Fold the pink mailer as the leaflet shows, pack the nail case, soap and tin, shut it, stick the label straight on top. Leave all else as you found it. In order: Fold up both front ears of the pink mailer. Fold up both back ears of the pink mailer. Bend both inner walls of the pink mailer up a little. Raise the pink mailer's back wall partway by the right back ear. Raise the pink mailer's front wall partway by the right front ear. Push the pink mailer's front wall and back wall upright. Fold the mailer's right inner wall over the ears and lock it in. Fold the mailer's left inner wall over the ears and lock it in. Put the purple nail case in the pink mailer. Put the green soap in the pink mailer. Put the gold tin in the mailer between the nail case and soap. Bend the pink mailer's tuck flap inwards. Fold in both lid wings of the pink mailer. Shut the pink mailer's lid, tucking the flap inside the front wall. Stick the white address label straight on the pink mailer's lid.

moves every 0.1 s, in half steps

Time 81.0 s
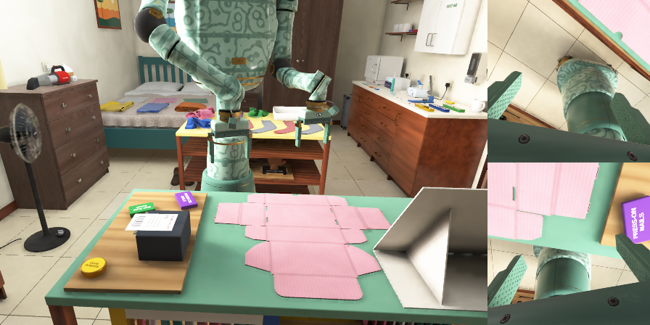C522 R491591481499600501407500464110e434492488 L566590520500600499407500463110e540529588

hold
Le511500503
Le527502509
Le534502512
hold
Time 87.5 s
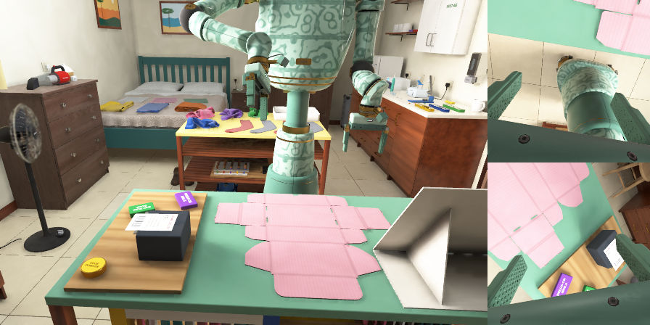C522 R511550472498586449459453422110e456484541 L606590501500600499401500510110e620530573

R471466532537568474500e492458486
R478454528531566475500e494454483
R486444524527562476500e494452483
R491438523526560479500e494450485
R497436521524556481500e496450486
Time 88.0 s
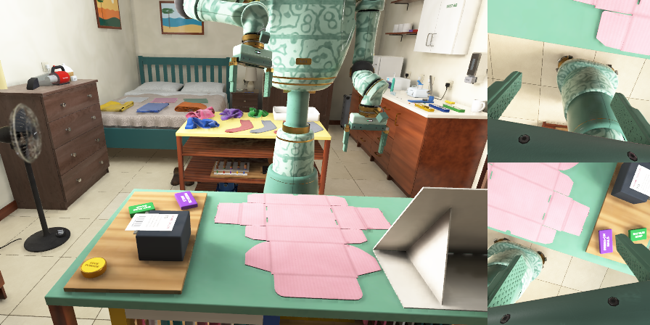C522 R507537479496597475413485453110e453472538 L606590501500600499401500510110e620530573

R501436518520550482500e497452488
R503436518519546485500
R505440519517540487500
R505446519516534490500
R505452517514530492500
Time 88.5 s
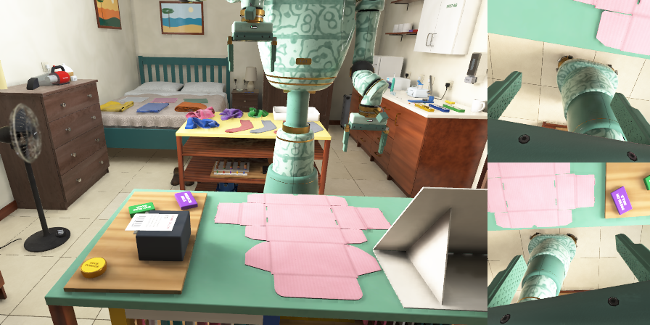C522 R508521484502600492401501488110e452461536 L606590501500600499401500510110e620530573

R504458515513526493500
R505464513511522493500
R503472512509516496500
R503478510507510496500
R502486506504506499500
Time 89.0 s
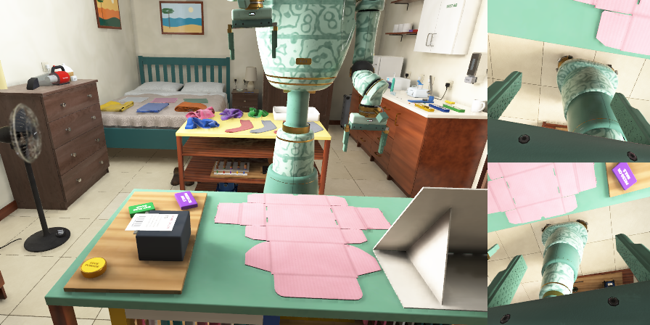C522 R508513487506600499400506505110e451455536 L606590501500600499401500510110e620530573

hold
hold
hold
L497496497
L487486483497502503500
L471470460489502507500e506496476
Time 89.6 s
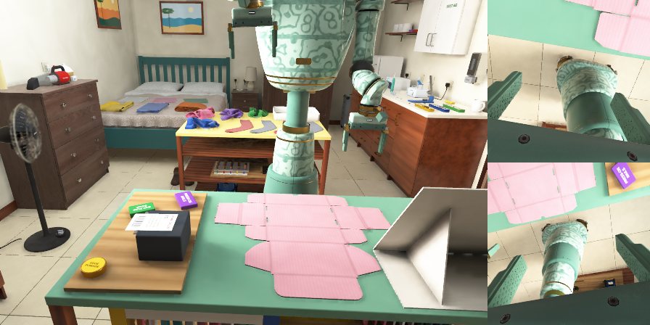C522 R508513487505600500400505505110e452454536 L605588500499600498401499511110e620529572

L451450438484504510500e514492459
L435432424481506515500e517488444
L420412415480510518500e515482430
L410394414478512520500e518474419
L399380421479516522500e522464410
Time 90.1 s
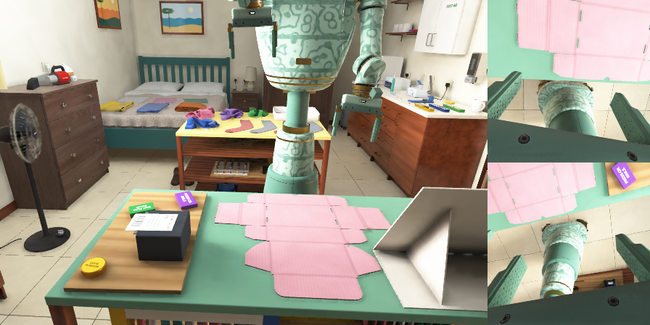C522 R508513487505600500400505505110e452454536 L587568480485597482402488519110e623525556

L397370436481518521500e527452404
L402370455484518519500e530440401
L413378477489518515500e533428403
L429388496494518510500e536418406
L451404511501516504500e538408414
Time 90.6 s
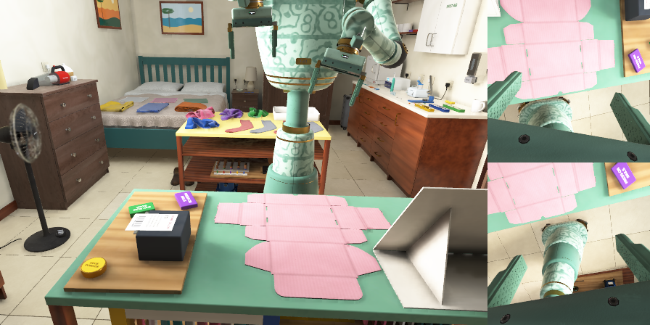C522 R508513487505600500400505505110e452454536 L562536470468591474409479536110e631508530

L473420522508512498500e538400422
L496438526513504493500e538394432
L518452528515498488500e541390444
L539462529519492485500e541392458
L552468526521484484500e540398471
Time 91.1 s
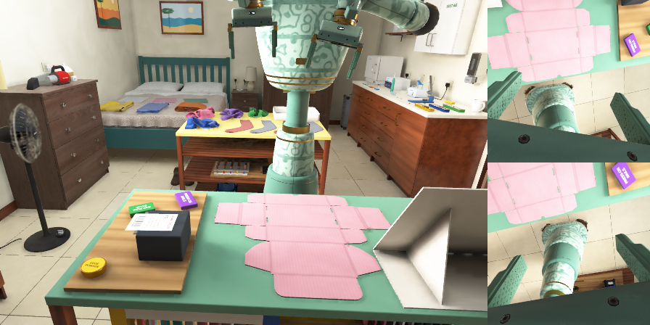C522 R508513487505600500400505505110e452454536 L563520477476596484408482536110e641481514

L562472523521480484500e536404480
L563476521519478485500e532416490
L560476517517476485500e528422495
L555478515515478488500e525434500
L547482513512480491500e524448504
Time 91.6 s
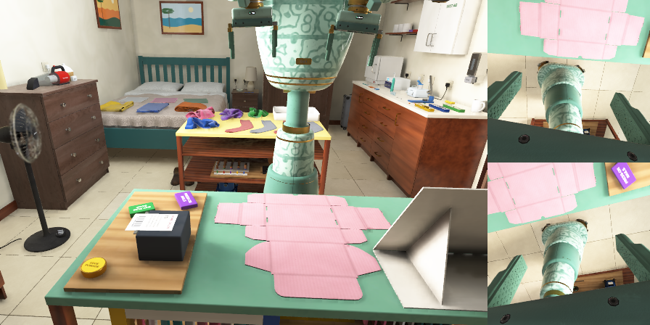C522 R508513487505600500400505505110e452454536 L578514481490599496401491514110e650459511

L536486511508484492500e513462503
L523490509507490494500e507478502
L509496504e500488500
L502500501502498499500
hold
